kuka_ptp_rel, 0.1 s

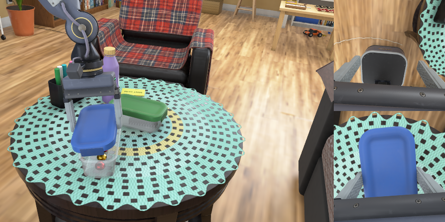R joints -2 54 -60 101 25 33 103, 351 -501 113, -16 -21 -96, -38 91 -14, 97. L joints -38 43 -6 89 -15 60 42, 445 -26 280, 0 0 -100, 0 -100 0, 110. Torso joints 402. Camera -182 -844 522, 82 26 -50, 34 -94 7

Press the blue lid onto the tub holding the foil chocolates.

R: PTP_REL {A1 0.38, A2 0.37, A3 0.37, A4 -0.19, A5 0.20, A6 -0.27, A7 -0.02}
R: GRIP(85.9)
